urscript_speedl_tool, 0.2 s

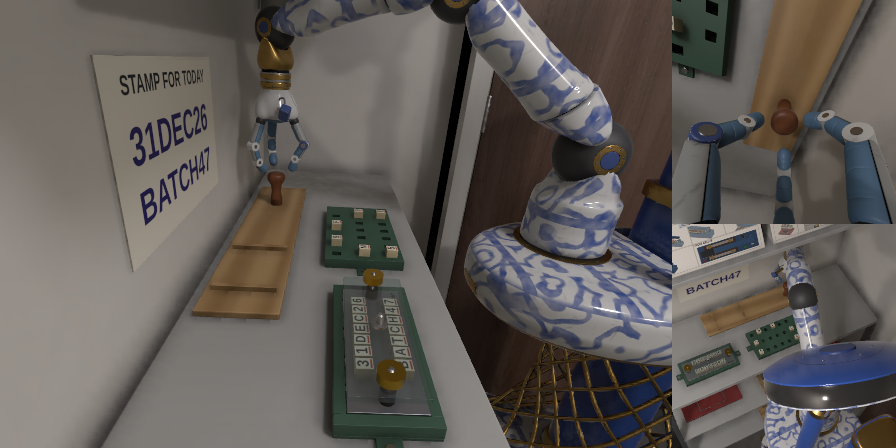R -115 206 767, 0 100 0, -98 0 20, 51, tips 0 -34 146, 29 17 146, -29 17 146. Base. Camera 307, 2 40 91, 100 -5 0

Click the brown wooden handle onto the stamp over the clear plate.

speedl(in_tool([0.000, 0.000, 0.113, 0.00, 0.00, -0.02]), a=5)
rq_move(163)
set_thumb([0.000, 0.000, 0.000])
set_index([0.000, 0.000, 0.000])
set_middle([0.000, 0.000, 0.000])
set_base([0.000, 0.000, 0.00])
